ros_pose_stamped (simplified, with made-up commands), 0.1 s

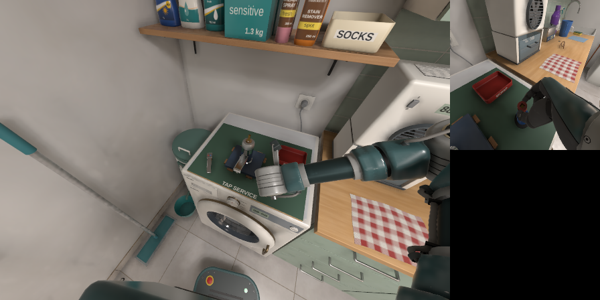R 483 -151 101, 55 7 -83, 12 -99 0, 9, tips 15 30 124, 15 64 125, 7 45 62, -10 43 56, -22 42 51. Base. Head 12 48. Camera 131 13 601, 65 14 -75, 20 -98 0
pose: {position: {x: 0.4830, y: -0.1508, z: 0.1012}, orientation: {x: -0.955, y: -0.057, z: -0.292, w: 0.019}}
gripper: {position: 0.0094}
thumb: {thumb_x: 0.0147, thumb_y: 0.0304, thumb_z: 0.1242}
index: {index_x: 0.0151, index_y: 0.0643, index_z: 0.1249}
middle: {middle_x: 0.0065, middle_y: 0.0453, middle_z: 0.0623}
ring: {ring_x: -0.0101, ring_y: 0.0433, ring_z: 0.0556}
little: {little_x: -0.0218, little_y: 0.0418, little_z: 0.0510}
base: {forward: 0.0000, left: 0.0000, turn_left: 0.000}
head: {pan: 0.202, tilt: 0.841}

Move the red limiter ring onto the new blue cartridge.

pose: {position: {x: 0.4829, y: -0.1508, z: 0.0995}, orientation: {x: -0.955, y: -0.057, z: -0.291, w: 0.019}}
gripper: {position: 0.0000}
thumb: {thumb_x: 0.0154, thumb_y: 0.0413, thumb_z: 0.1213}
index: {index_x: 0.0166, index_y: 0.0543, index_z: 0.1220}
middle: {middle_x: 0.0065, middle_y: 0.0450, middle_z: 0.0627}
ring: {ring_x: -0.0102, ring_y: 0.0436, ring_z: 0.0553}
little: {little_x: -0.0214, little_y: 0.0418, little_z: 0.0510}
base: {forward: 0.0000, left: -0.0002, turn_left: 0.000}
